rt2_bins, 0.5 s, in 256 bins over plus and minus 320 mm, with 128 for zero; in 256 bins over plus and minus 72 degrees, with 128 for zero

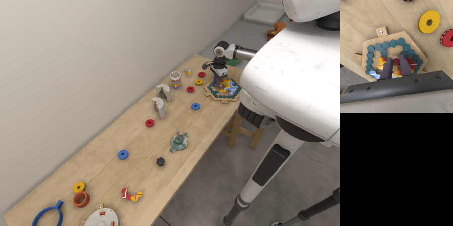R 593 -279 912, 1 1 -100, 93 -38 0, 21. Base. Camera 107 476 1662, 52 -40 -75, -68 -72 -9

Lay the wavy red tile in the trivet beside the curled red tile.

0 128 128 127 128 128 128 227 128 128 128
